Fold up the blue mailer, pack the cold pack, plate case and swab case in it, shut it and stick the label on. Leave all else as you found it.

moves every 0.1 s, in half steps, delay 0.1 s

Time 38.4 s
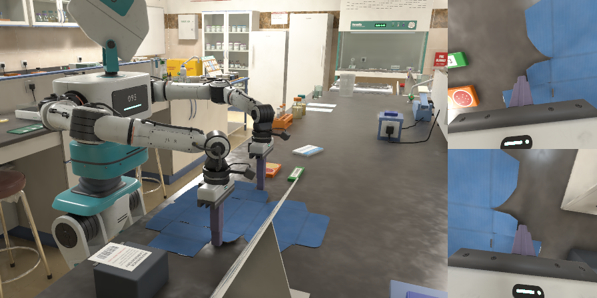C517 R497634470499600500461500408000e423552469 L535634563500600500462500408000e499556628

R508478520504500497500 L491478482497500501500
R508454520506500497500 L491454482494498503500
R512448529515500492500 L488448471483500507500
R517458541523500492500e493488496 L483458459477500510500
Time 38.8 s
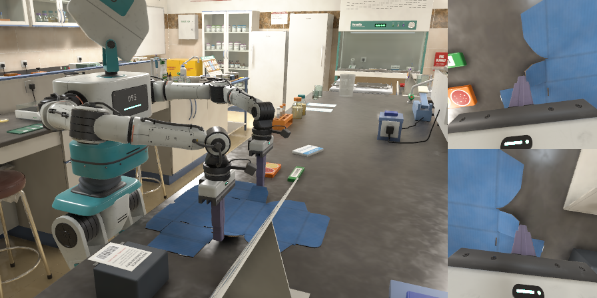C517 R498629474502600503461504408000e423552469 L533629559499600496462496408000e499556627

R520468551523500492500 L479470450477500508500
R524480558520498492500 L477480445480500508500
R523492555520500492500 L476490447482500509500e499506488
R523500551520500492500 L478498448482500509500e498508490
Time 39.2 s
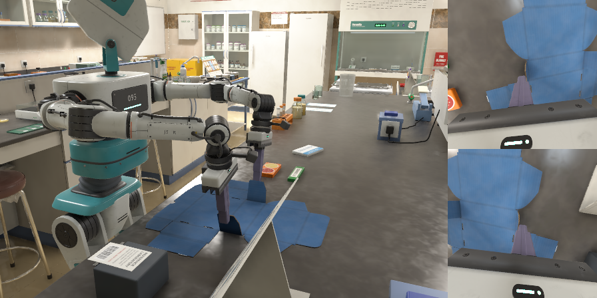C517 R503622485508598519463521410000e422550468 L529622548492598480463478410000e499555629

R521510550521500491500 L480510451480500508500e501518498
R520522547521500491500 L480522451477500508500
R516532542514500494500 L482532457486500506500
R514536537 L486536463494500503500
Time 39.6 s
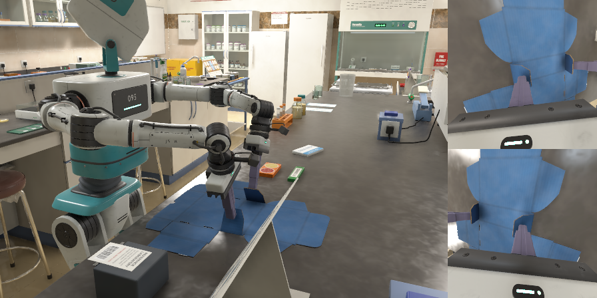C517 R507624494514594532464535413000e423555468 L525624539487594467464465413000e499559627

R511540526 L489540474
R507538517 L493538483
R503524508 L497524492
R501502498 L502504501
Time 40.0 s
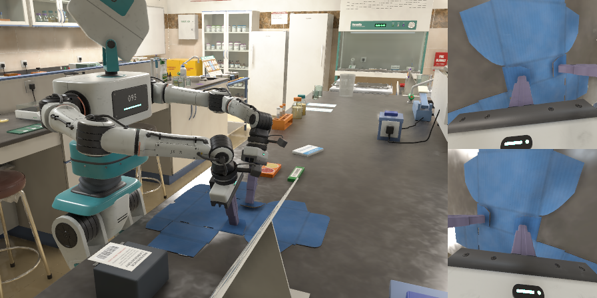C517 R509633500514593534464537414000e425560470 L522632533485592465465462415000e498565623

R495474484e492484494 L507472517
R485446465497500501500 L514444537503500499500
R475438444486500504500 L524438558514500494500
R469454430477500510500 L528454571523500490500
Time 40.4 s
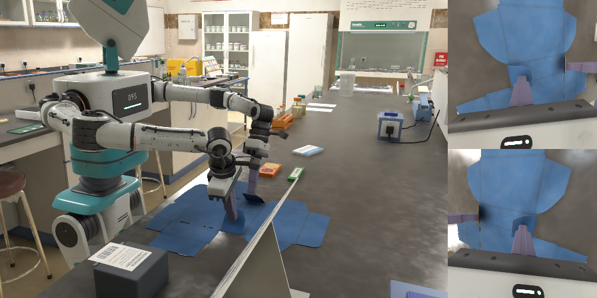C517 R507625495514594532464535414000e423556469 L524625538487593467465464414000e499561626

R465476416478500511500e491466495 L534476581523500490500
R460492413482500509500 L537494589519500494500e504474540
R451500418485500508500 L525502594516500495500
R441506424486500506500 L510504596514500494500
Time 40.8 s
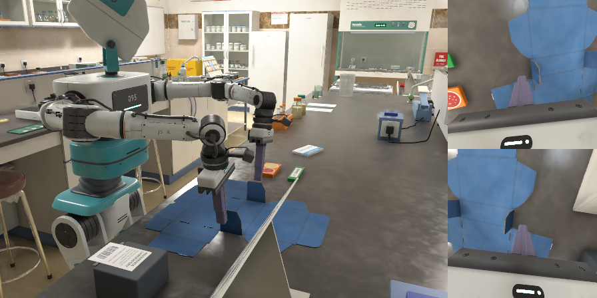C517 R499621477508598518462519409000e420550467 L532621556493598482463480409000e500554633

R427512437486500506500 L493512594514500494500
R417516452486500506500 L478516593514500496500
R412520461487500507500 L466520591514500496500
R413524468487500507500e429496476 L461524586514500496500
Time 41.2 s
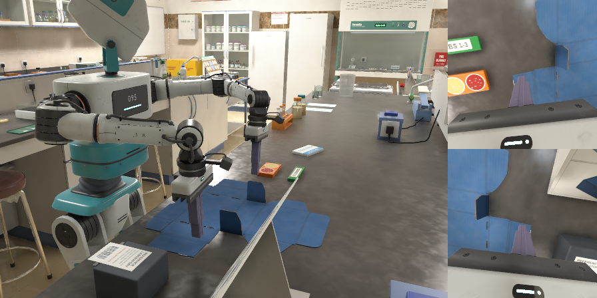C517 R485623465504600508462509408000e407549460 L530623575497599490462490408000e500553649

R421536479490500506500 L461538570511500497500
R434548488493500505500 L462548555510500498500e491510543
R456548497 L472548532e495510522
R477536501 L484536514e498506508
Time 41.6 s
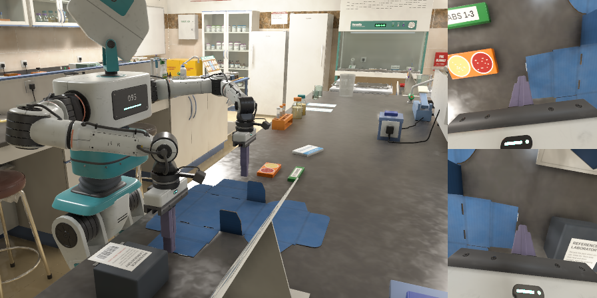C517 R467632460500600500461500408000e394551455 L520632591500600499462499407000e498554662

R489520503 L491520504e499508506
L497506501e500504500
hold
hold
